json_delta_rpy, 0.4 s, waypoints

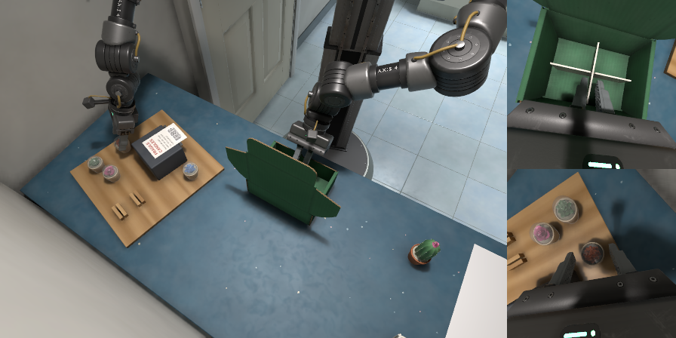R 533 -662 68, 30 -32 -90, -74 -67 -1, 63. L 510 -100 73, 54 -18 -82, -31 -95 0, 16. Base. Camera 978 -73 857, -48 -17 -86, -26 97 -4

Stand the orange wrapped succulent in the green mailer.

{"right": {"position": {"x": 2.9, "y": -2.5, "z": -17.3}, "rotation": {"roll": -0.5, "pitch": 0.0, "yaw": 0.0}, "grip": 0.54}, "left": {"position": {"x": 0.1, "y": 0.7, "z": 39.5}, "rotation": {"roll": 0.1, "pitch": 0.0, "yaw": 0.1}}}
